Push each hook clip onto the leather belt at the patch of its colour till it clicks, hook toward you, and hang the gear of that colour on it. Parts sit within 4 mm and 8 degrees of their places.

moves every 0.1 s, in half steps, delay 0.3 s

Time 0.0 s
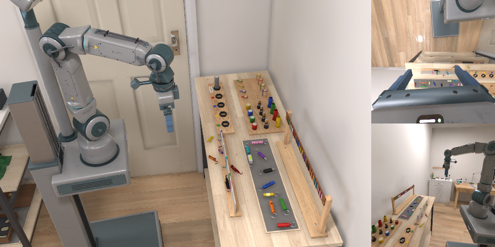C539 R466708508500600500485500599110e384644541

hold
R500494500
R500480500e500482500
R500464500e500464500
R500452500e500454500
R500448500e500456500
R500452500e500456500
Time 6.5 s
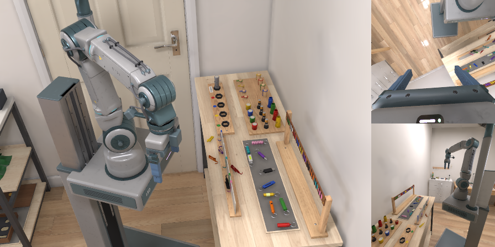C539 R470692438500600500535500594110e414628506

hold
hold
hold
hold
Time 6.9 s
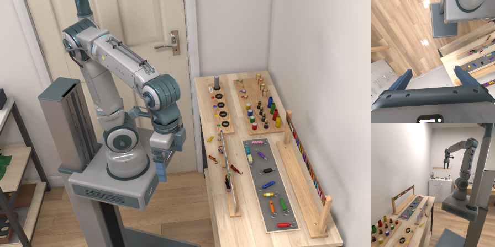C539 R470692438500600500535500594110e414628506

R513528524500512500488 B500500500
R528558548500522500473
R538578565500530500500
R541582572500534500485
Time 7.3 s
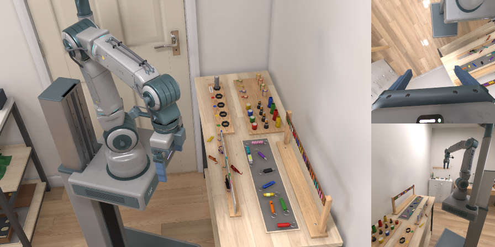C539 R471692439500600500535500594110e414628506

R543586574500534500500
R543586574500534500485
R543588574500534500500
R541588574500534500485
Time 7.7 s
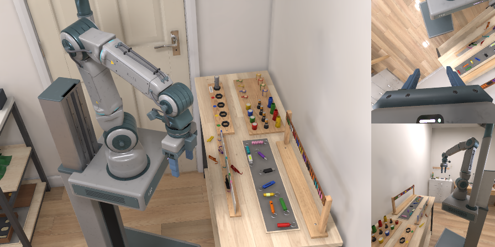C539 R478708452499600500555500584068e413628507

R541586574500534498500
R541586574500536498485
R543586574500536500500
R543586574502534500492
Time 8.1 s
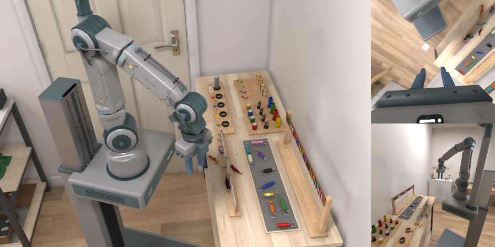C539 R487727467499600500574501568038e420627509

R543586574502534500500
R541586574500534498500
R541586574500534498500e597524545
R541586574500534500500e599532549
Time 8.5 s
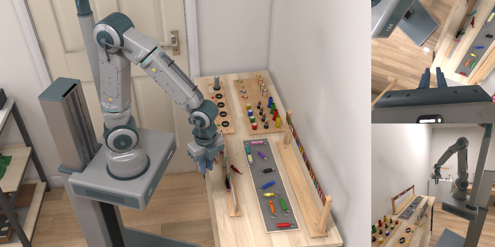C539 R497747484498600500590501544015e440628514

R543586574500534500500e599540549
R543586572500534498500
R538578567500532498500
R533566557502526500500
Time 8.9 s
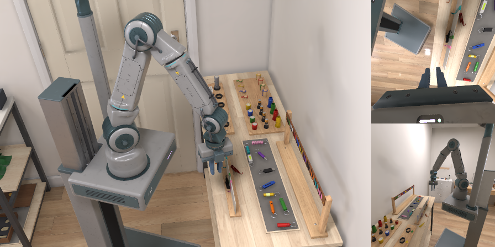C539 R506765500498600499598502521015e461635524

R520538535502516500500
hold
hold
R500498500
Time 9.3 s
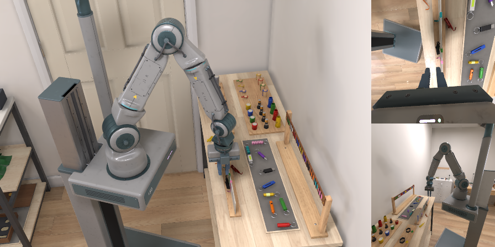C539 R512779511498600500600502502015e475643531

R504504501
R516522498500502498500
R529540494500504498500
R533550492
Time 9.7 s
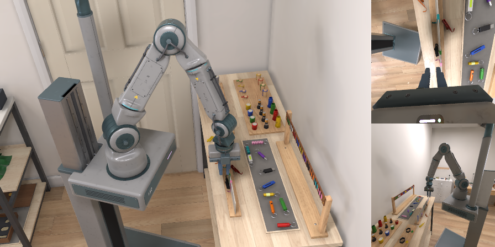C539 R513779511498600500600502502015e475643531

R527548495500504500500
R514540498
R506532499
R500518500
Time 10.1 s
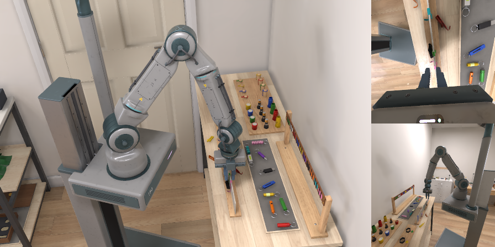C539 R518788510499600500600501499015e484650530

hold
hold
hold
R500500500500500500492
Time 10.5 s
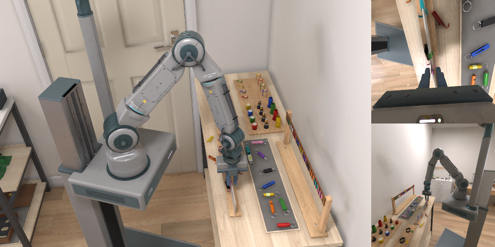C539 R519793510499600500600501499015e488653529

hold
hold
R500500500500500500497
hold
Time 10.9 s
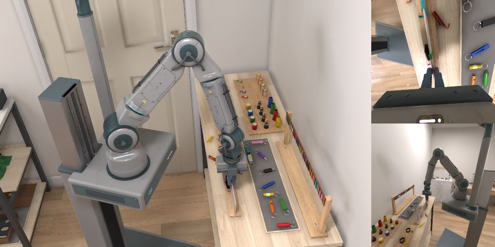C539 R519793510499600500600501499006e488653529

R500500500
R500500500500500500507
hold
hold
hold
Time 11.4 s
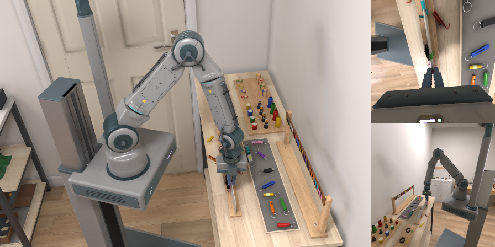C539 R519793510499600500600501499006e488653529

hold
R500468500
R500434500
R500402500
R505392495
R532402474
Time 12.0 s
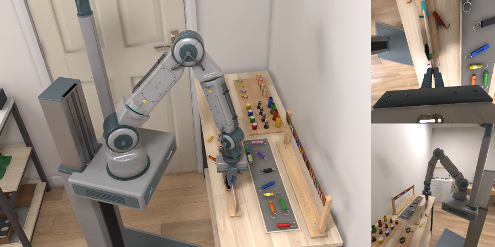C539 R519789510499600500600501499006e483649530

R561422451500498500500
R587446433
R596460426500498500500
R598466424500498500500
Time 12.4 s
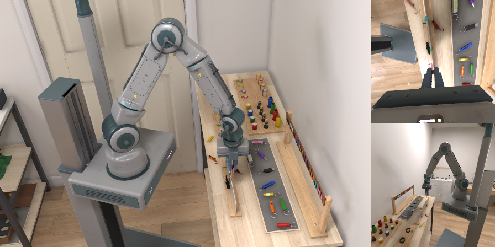C539 R523768507500600500600500499006e472642531

R598466424
R599466422498498498500
R598466424498496498500
R598466424
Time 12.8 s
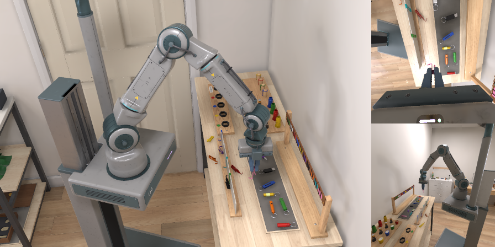C539 R540760493499600500600501500006e480646527

R598466426500498498500
R587470433
R569476446500498498500
R540486469
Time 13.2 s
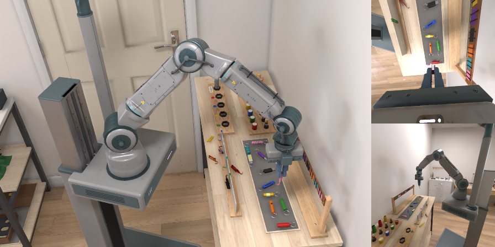C539 R563752475499600500600501502006e495659516

R515494490
hold
hold
R520504501
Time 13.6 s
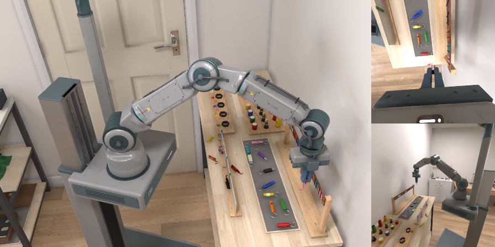C539 R575749466500600500600500504006e501667509

R540506501500500502500
R554510501
R554510501500500502500
R544512502500500502500
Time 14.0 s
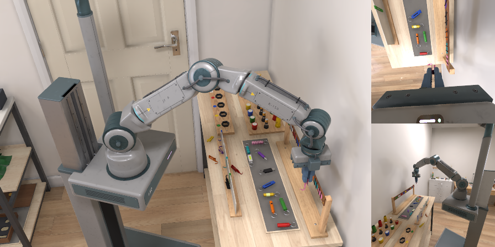C539 R577749466500600500600500504006e503671508

R534514502
R520518503
R508522499
R502526498500500498500
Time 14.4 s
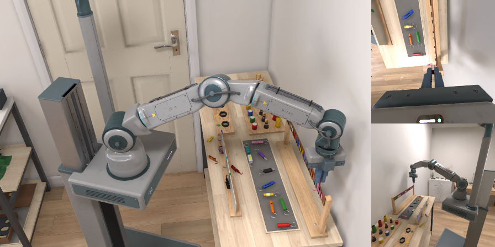C539 R587751467498600500600502504006e509683504

R500530500501500496500
R500532502501500494500
R500530502
R500520500e501504510
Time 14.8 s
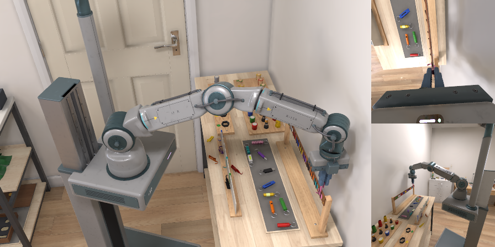C539 R589756467498600500600502504006e510685504

R500508500500500498500
hold
hold
R500500500500500500510
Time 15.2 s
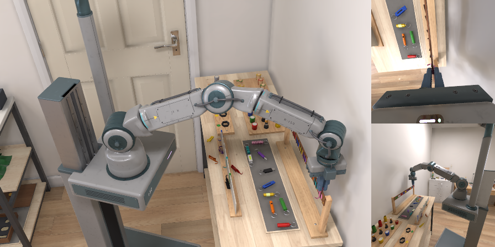C539 R589761467501600500600499504006e510684505

R502500500500500500508
hold
hold
R498498500
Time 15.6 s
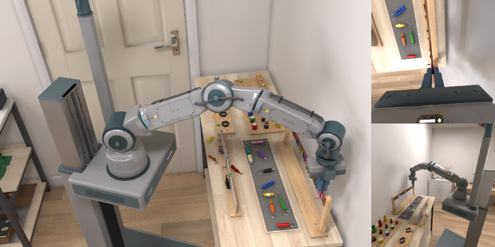C539 R589761467501600500600499504016e510684506

R498482500
R498470500
R498476500
R498494500500500502486
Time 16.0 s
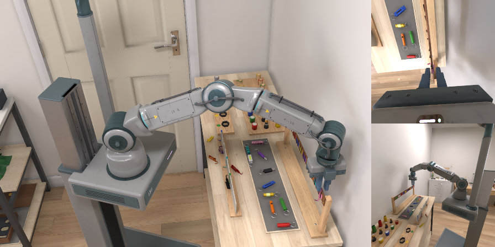C539 R589761467501600500600499504014e510684505

hold
R500504500500500500500
hold
hold
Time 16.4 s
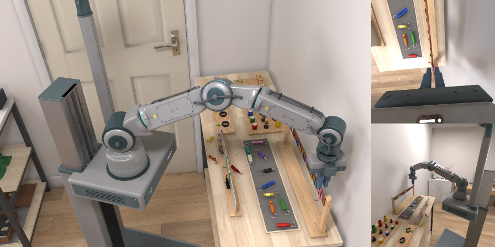C539 R588757467501600500600499504000e510683505

hold
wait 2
R500510500
R500520500
R500526500
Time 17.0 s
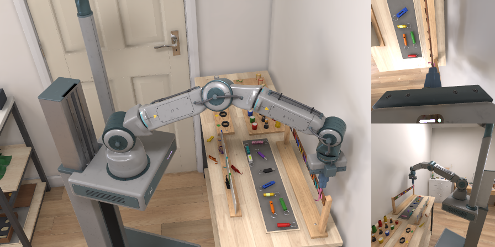C539 R588757467501600500600499504000e510683505

R500524500
R500524500
R500532500
R500534500
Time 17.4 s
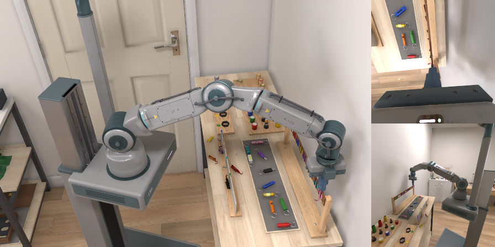C539 R589761467502600500600498504000e510684506

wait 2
R500538500
R500542500
R500542500
hold
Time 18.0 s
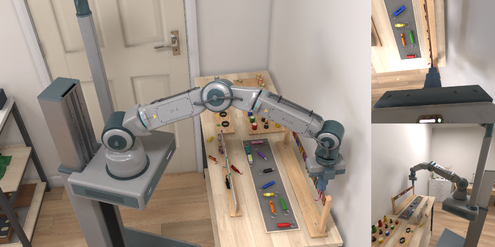C539 R589761467503600500600497504000e510684506

hold
R500512500
R494484501
R468462516
R439452535500500500510
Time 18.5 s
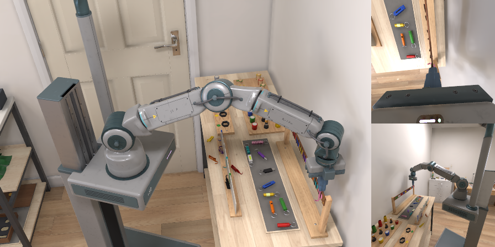C539 R588761467503600500600497504000e510684506

R419480562500500500507
R417518580
R414536588500500502504
R412536590500500502506e451446566
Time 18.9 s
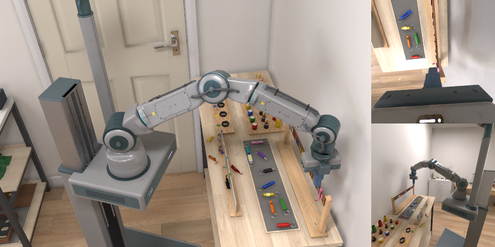C539 R580754472501600500600499504010e503670513

R412536590
R414538590
R412538590
R412536588500500502505
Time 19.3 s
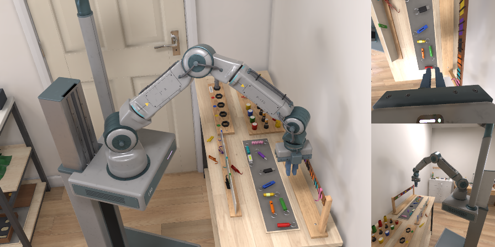C539 R565760487501600500600499504010e495660524

R414536590
R414536590
R412536590
R412536588
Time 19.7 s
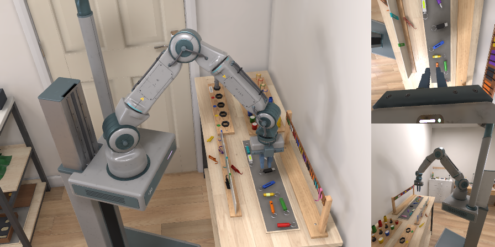C539 R545769508501600500600499504015e482650536

R414536590
R416536586500500502500
R423532581
R435526568
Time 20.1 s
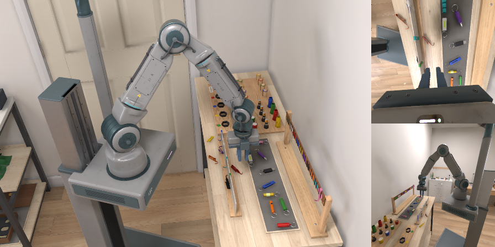C539 R527776527501600499600499504015e474646543

R461516539
R484506512
hold
hold
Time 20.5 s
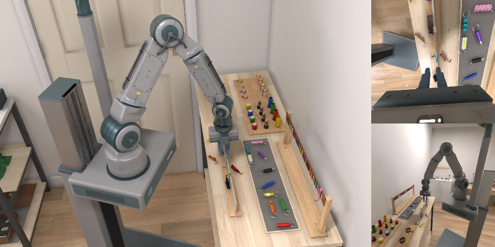C539 R513782543500600499600500503015e470646550

R518514502
R536530503502500502500
R538536501
R526532499
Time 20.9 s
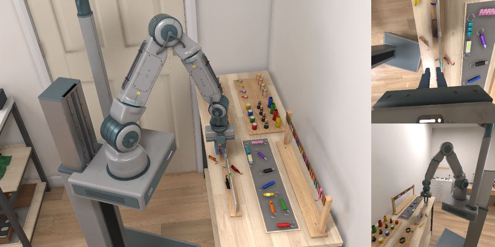C539 R512783543500600499600500503015e471647550

R512528500
R504528499
R502518500
hold
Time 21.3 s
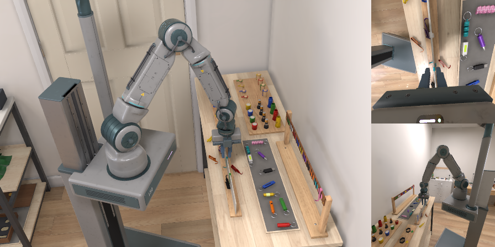C539 R518790543499600500600501503015e479653551

hold
R500498500500500500492
hold
R500500500
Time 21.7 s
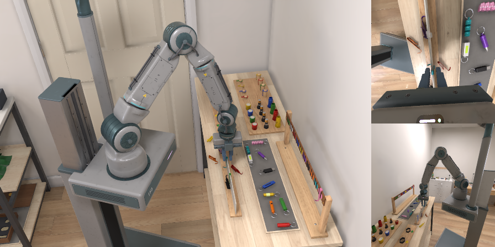C539 R519793543499600500600501503015e481654551

R500500500500500500497
hold
hold
R500468498500500500507
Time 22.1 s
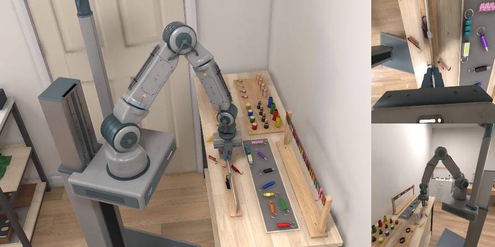C539 R519793544499600500600501503006e481654551

R500434498
R500402498
R503390492
R526402467e450460480
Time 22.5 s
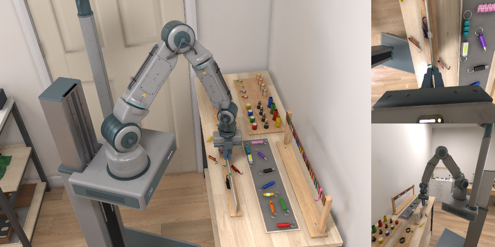C539 R519786543499600500600501503006e476650550

R553426436e489484472
R575452415
R583466406
R581472402
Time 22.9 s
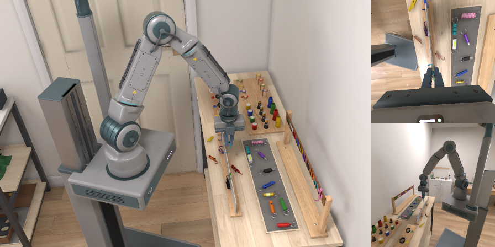C539 R524767537499600500600501503006e466642546

R583472402500500498500
R583472404
R583472404
R583472404
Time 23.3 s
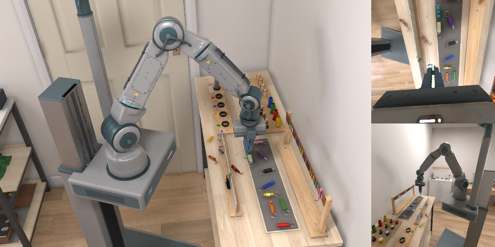C539 R541760517499600500600501503006e476646538

R583472404
R583472404
R581472405
R573476415
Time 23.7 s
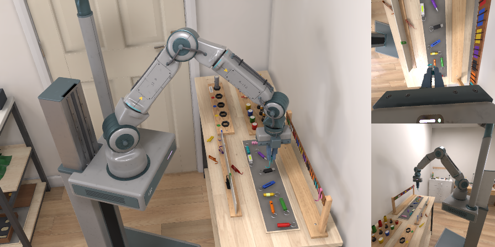C539 R558754497499600501600501503006e487653529

R560480429
R536488458
hold
R500498500
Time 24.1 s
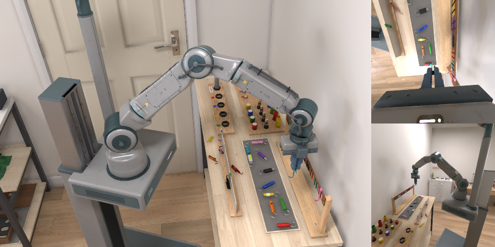C539 R573749479499600501600501504006e498663518

hold
hold
hold
R520504501
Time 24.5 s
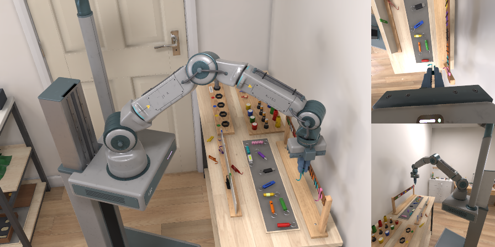C539 R574748478499600500600501504006e499665517

R540506501
R554510501500500502500
R556510501
R546512502
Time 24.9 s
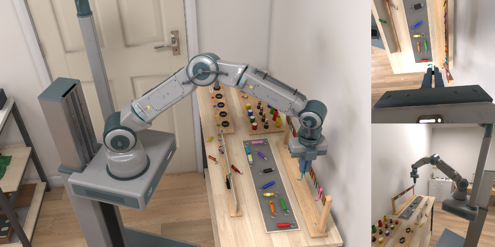C539 R578749478499600500600501504006e502668516

R534516502498500500500
R520518503
R508522501
R502526498500500498500
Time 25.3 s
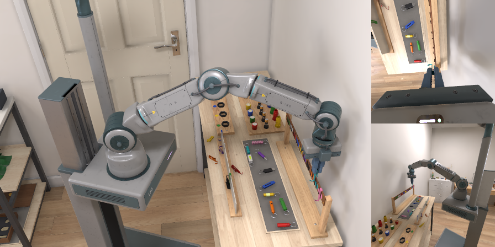C539 R588752478498600500600502504006e508679512

R500536498501500496500
R500546500501500496500
R500530502501500494500
R500516502
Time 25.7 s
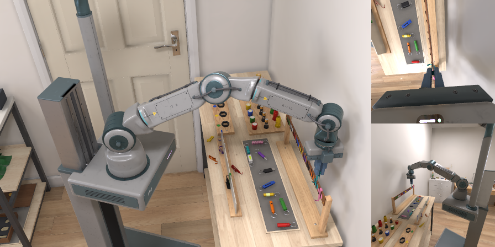C539 R588757478499600499600501504007e509681512

hold
hold
R502500500500500500510
R502500500500500500508
